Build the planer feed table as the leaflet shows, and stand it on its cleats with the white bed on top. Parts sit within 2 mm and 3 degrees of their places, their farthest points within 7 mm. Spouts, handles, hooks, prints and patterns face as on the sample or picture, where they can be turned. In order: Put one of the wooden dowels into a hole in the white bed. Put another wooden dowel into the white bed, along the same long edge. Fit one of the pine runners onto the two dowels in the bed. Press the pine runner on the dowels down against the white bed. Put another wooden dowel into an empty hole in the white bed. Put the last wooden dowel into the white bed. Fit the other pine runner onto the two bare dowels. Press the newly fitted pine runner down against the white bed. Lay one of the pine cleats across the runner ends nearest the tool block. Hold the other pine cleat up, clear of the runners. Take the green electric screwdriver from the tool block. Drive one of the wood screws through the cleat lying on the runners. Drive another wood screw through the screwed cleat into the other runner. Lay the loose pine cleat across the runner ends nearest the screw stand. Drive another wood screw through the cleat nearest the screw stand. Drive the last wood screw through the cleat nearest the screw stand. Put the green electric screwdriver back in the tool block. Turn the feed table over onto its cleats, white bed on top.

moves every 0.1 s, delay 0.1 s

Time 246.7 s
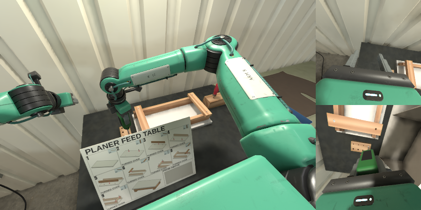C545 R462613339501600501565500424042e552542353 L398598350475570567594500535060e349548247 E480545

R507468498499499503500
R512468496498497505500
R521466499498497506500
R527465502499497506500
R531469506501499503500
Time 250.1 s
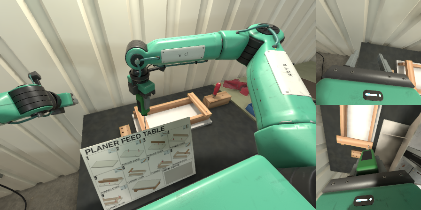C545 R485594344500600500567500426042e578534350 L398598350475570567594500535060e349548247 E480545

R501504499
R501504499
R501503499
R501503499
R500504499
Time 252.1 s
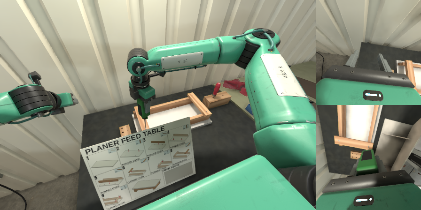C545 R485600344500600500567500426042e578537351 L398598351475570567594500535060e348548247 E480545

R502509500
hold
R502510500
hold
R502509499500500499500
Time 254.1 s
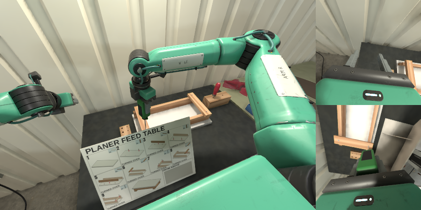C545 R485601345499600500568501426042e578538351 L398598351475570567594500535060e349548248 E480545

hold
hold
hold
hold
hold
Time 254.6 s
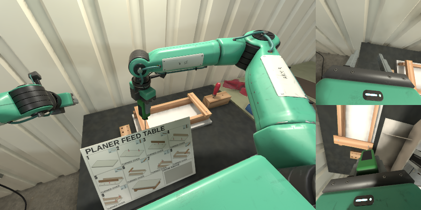C545 R485601345499600500568501426042e578539351 L398598351475570567594500535060e349548248 E480545

hold
R504507500
R504509500
R504511500
R505512501
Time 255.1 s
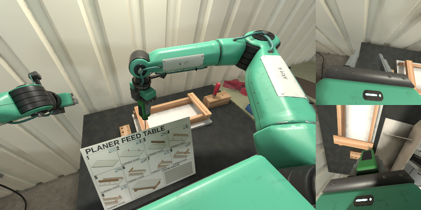C545 R485602345499600500568501426042e579539351 L398598351475570567594500535060e349548248 E480545

R505513502
hold
R504513501
R504514501
hold
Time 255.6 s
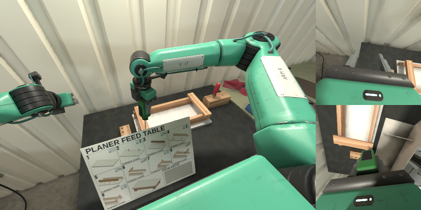C545 R485602345498600499568501427042e579540351 L398598351475570567594500535060e348548248 E480545

hold
hold
R505513501
R505513500
R504514500
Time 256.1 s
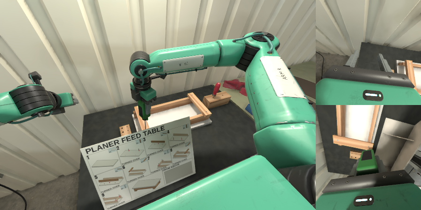C545 R485603345498600499568501427042e579540351 L398598351475570567594500535060e349548248 E480545

hold
hold
R505513501
R505514501
hold
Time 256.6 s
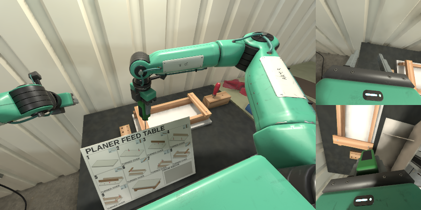C545 R485603345498600500568501427042e579540351 L398598351475570567594500535060e349548248 E480545

hold
hold
R504514501
hold
hold
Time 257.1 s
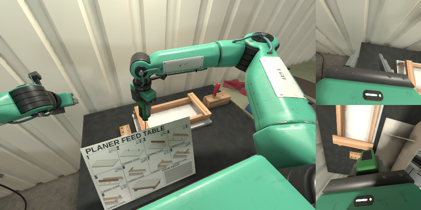C545 R485604345498600499568501427042e579540351 L398598351475570567594500535060e349548248 E480545

hold
R505514501
hold
hold
hold
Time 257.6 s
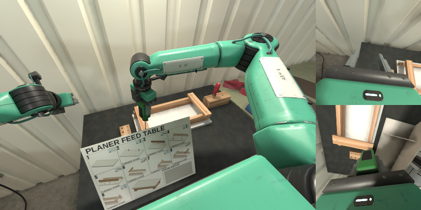C545 R485604345498600499568501427042e579541352 L398598351475570567594500535060e349548248 E480545

R504514501
hold
hold
hold
R505514501
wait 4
R504508501
R504501501
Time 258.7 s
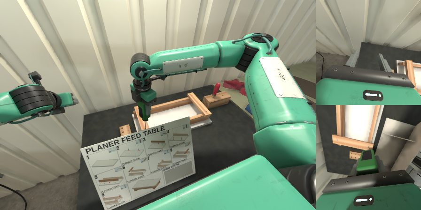C545 R485604345498600500569501428042e579541352 L398598351475570567594500535060e348548248 E480545

R505488502
R508476503503502497500
R516474508505501498500
R525481513506502499500
R536488522507503498500
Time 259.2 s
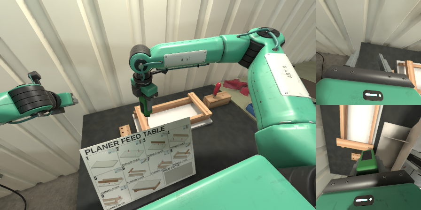C545 R489597346502600503567501426042e581536349 L398598350475570567594500535060e349548247 E480545

R543492528509503498500
R546494530509502498500e537500486
R545493530508502498500e536498484
R545491530507502498500
R544490530506502498500
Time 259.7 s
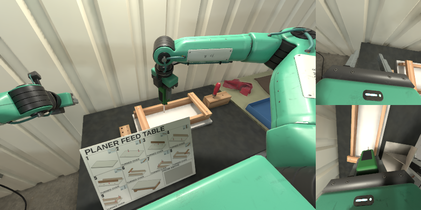C545 R510593362505598517563510423042e600535342 L398598350475570567594500535060e348548247 E480545

R544490530506502499500
R543490530506502499500
R543489530505502499500
R543489530504502499500e522503484
R543489530504501499500e521503484
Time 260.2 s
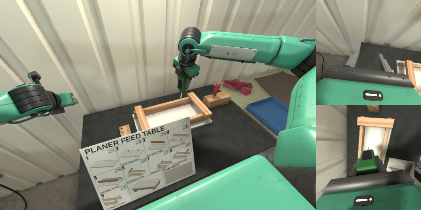C545 R534588379508596527561517422042e617539332 L398597350475570567594500535060e348548247 E480545

R541489529504501500500e518506486
R541488529503502500500e515506488
R542489530502502500500e511503490
R542490529502501500500
R542490528501501500500
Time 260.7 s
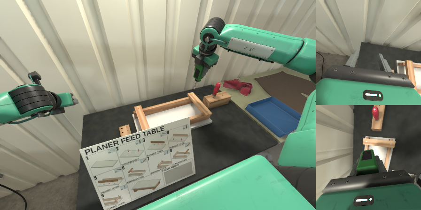C545 R557583396508594532558521422042e627541324 L398598350475570567594500535060e348548247 E480545

R542490528501502501500
R542491528500502501500
R543493527499502501500
R543494525499503501500e498498502
R545497523497504501500e496496503
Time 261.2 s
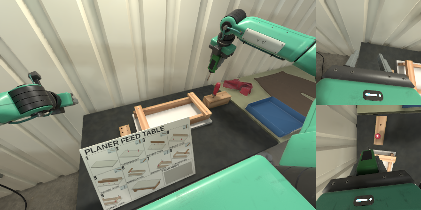C545 R580579413508595531556522420042e631543321 L398598350475570567594500535060e348548247 E480545

R546500521496504502500
R546506517494506502500
R546511513492507502500
R544517507491508503500
R541523500490510503500
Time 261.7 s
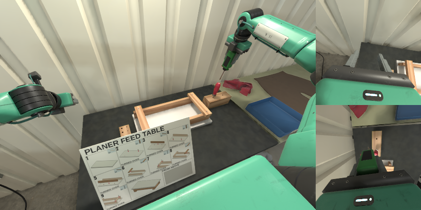C545 R606582424506598520547515413042e628543324 L398598350475570567594500535060e348548247 E480545

R533524494489510502500
R524520492491508501500
R514513493494505501500
R506506495497503500500
hold
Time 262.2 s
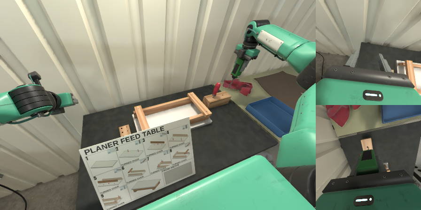C545 R622595423503600502533501406042e623547328 L398598350475570567594500535060e348548246 E480545

R500498497
hold
hold
hold
hold
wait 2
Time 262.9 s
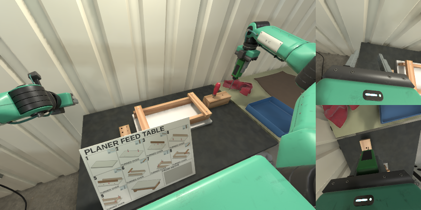C545 R623595423504600501532500405042e623547329 L398598350475570567594500535060e348548247 E480545

hold
R498496498
R497496498
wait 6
R497501500500500501500
R494505503499500502500
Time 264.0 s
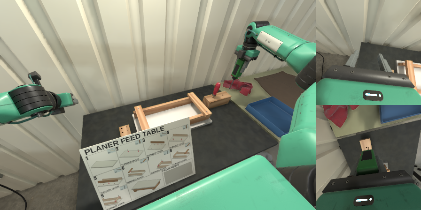C545 R622595423504600501532500405042e623547329 L398598350475570567594500535060e348548247 E480545

R493510505499500502500
R492512506500500502500
R495513503
R498511499
R499511497
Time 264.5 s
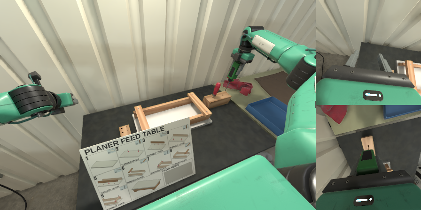C545 R620602426500600500532500405042e620549332 L398598350475570567594500535060e348548246 E480545

R499511498
R499508498
R499505498
R499501498
hold
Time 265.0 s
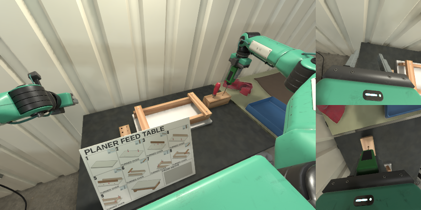C545 R619608426500600500532500405042e620552332 L398598350475570567594500535060e348548247 E480545

hold
R499499498
R499502498
R499503498
R499502498
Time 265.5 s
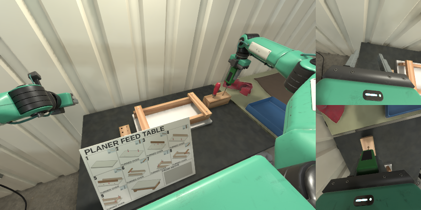C545 R619610426500600500532500405042e620552332 L398598350475570567594500535060e348548247 E480545

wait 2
R499497498
hold
R499498498
R499503498
R499509498
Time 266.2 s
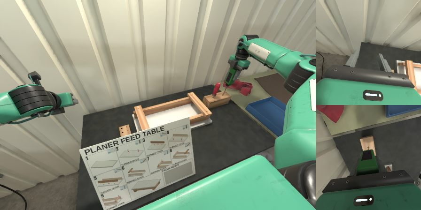C545 R619611426500600500532500405042e620553332 L398598350475570567594500535060e348548247 E480545

R499514498
R499518498
R499519498e494505506
R500517498
R499511498
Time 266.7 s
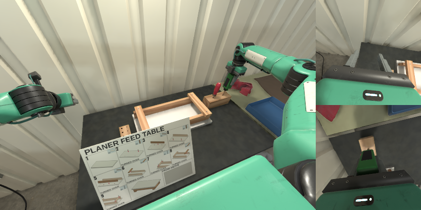C545 R619622426500600500532500405042e620556332 L398598350475570567594500535060e348548247 E480545

R499506498
R500503498500500500500
R500502498
hold
R499498498
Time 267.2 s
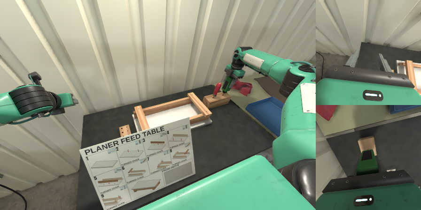C545 R619626426499600500532500405042e619558333 L398598350475570567594500535060e348548247 E480545

hold
hold
R500498499500500500522
hold
R499498498
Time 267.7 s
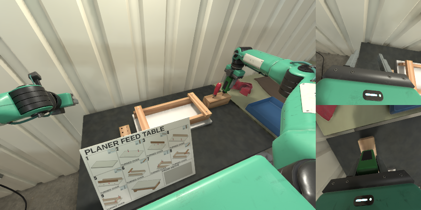C545 R619626426499600500532500405057e619558333 L398598350475570567594500535060e348548247 E480545

hold
R499498498
R499493499
R499485499
R499472498
